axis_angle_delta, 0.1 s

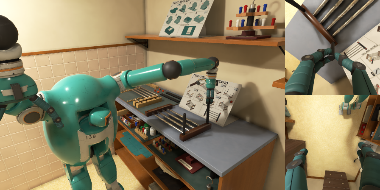R 400 -308 1252, 0 0 -100, -1 100 0, 126, tips 0 -75 146, 12 74 147, -12 74 147. L 397 629 1039, 1 -1 -100, -56 83 -1, 5, tips 0 12 145, 12 -10 147, -12 -9 146. Base. Camera 879 -352 1485, -69 63 -36, 68 73 -4

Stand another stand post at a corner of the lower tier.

right position: 0.0 0.0 0.0
left position: 0.2 0.6 -0.5; rotation: 0.74 -0.67 -0.02 0.1; gripper: 0.0; thumb: 0.0 -1.0 -0.4; index: 0.0 1.1 -0.5; middle: 0.0 0.6 -0.2
